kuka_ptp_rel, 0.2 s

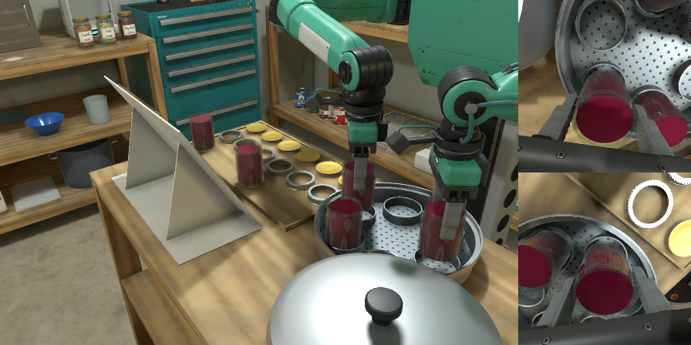R joints 96 2 -101 79 -82 81 -62, 581 108 900, -1 0 -100, -68 -74 1, 65. L joints 94 54 -97 104 91 -85 7, 580 297 901, 0 0 -100, -68 -74 0, 65. Torso joints 569. Base. Camera 1136 624 1326, -47 -74 -49, -83 56 -5

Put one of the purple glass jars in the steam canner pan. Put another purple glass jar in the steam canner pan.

R: PTP_REL {A1 -0.81, A2 -0.15, A3 -0.52, A4 -0.07, A5 -0.66, A6 -0.70, A7 0.14}
R: GRIP(56.2)
L: PTP_REL {A1 -1.05, A2 -0.01, A3 -0.26, A4 -0.07, A5 -0.84, A6 0.93, A7 0.01}
L: GRIP(56.3)
